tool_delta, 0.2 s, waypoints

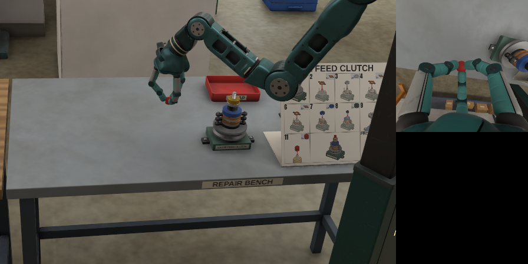R 5 921 1649, 1 100 0, 99 -1 -12, 13, tips 0 -16 150, 12 7 149, -12 7 149. Base. Camera 1087, 5 53 85, 100 -9 0

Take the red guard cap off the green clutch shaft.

R498493550501500497501t500523486i471484476m529483476 B500500500
